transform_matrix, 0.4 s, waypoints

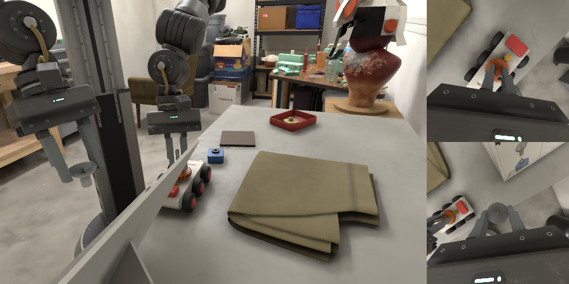R 653 -190 160, 33 12 -94, 32 -95 0, 42. L 597 0 74, 28 -13 -95, -40 -92 0, 16. Base. Camera 1083 -216 373, -76 49 -42, 55 84 -3
right matrix: 0.886 0.320 0.334 0.653 0.299 -0.947 0.116 -0.190 0.354 -0.003 -0.935 0.160; gripper: 0.042
left matrix: 0.872 -0.401 0.281 0.597 -0.381 -0.916 -0.127 0.000 0.309 0.004 -0.951 0.074; gripper: 0.016
base: 0.000 0.000 0.000

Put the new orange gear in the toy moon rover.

right matrix: 0.886 0.320 0.334 0.654 0.299 -0.947 0.116 -0.190 0.354 -0.003 -0.935 0.160; gripper: 0.032
left matrix: 0.872 -0.401 0.281 0.597 -0.380 -0.916 -0.127 0.000 0.309 0.004 -0.951 0.073; gripper: 0.030
